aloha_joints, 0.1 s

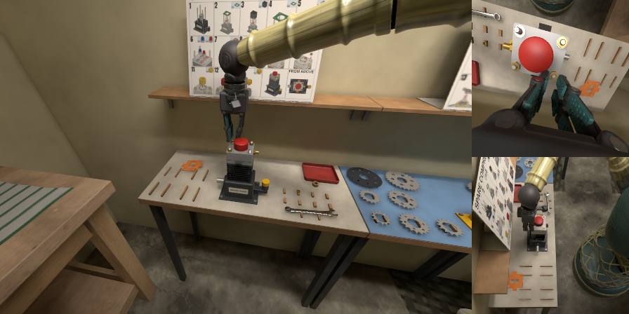R joints 142 18 51 98 -41 -72 67, 688 19 220, 0 1 -100, 21 98 1, 17. Torso joints 442. Camera 138 2 508, 82 2 -57, 2 -100 0
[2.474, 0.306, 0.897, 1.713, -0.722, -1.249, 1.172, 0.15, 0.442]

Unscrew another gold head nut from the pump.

[2.418, 0.330, 0.975, 1.705, -0.782, -1.294, 0.868, 0.00, 0.444]
